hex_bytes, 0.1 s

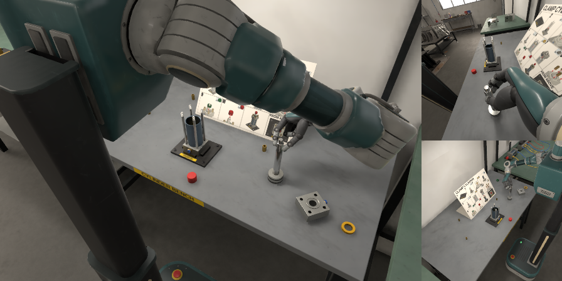R 175 621 648, -54 70 -47, -66 0 75, 12, tips 14 34 124, 24 62 125, 6 60 125, -10 41 57, -22 41 52. Base. Camera 771, -4 67 74, 100 6 0

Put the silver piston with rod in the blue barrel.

84D7FD7B3800800800FF68008008008008008008008008008008008007FA80A7F1800800800
